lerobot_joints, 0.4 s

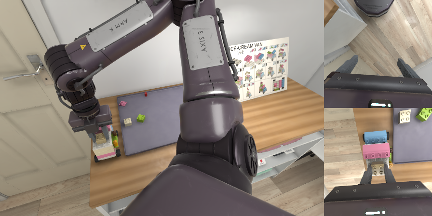R joints -33 136 32 120 -61 26 19, 423 -254 115, 0 0 -100, -71 -70 0, 30. L joints 121 21 -115 93 -76 28 159, 504 90 140, 0 0 -100, 0 100 0, 110. Torso joints 629. Base. Head -63 43. Camera 93 -75 545, 33 -65 -68, -89 -45 0
{"right_j1.pos": -33.0, "right_j2.pos": 136.1, "right_j3.pos": 32.4, "right_j4.pos": 120.4, "right_j5.pos": -60.9, "right_j6.pos": 26.2, "right_j7.pos": 18.8, "right_grip.pos": 28, "left_j1.pos": 120.9, "left_j2.pos": 21.3, "left_j3.pos": -114.8, "left_j4.pos": 92.8, "left_j5.pos": -75.9, "left_j6.pos": 27.8, "left_j7.pos": 158.7, "left_grip.pos": 100, "t1.pos": 628.5, "forward.pos": 0.0, "left.pos": 0.0, "turn_left.pos": 0.0, "pan.pos": -62.9, "tilt.pos": 43.1}

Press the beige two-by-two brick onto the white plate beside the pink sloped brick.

{"right_j1.pos": -32.6, "right_j2.pos": 136.0, "right_j3.pos": 32.4, "right_j4.pos": 120.6, "right_j5.pos": -61.1, "right_j6.pos": 26.5, "right_j7.pos": 18.7, "right_grip.pos": 38, "left_j1.pos": 120.9, "left_j2.pos": 21.3, "left_j3.pos": -114.8, "left_j4.pos": 92.9, "left_j5.pos": -75.9, "left_j6.pos": 27.8, "left_j7.pos": 158.8, "left_grip.pos": 100, "t1.pos": 628.5, "forward.pos": -0.1, "left.pos": 0.0, "turn_left.pos": 0.0, "pan.pos": -62.9, "tilt.pos": 43.1}
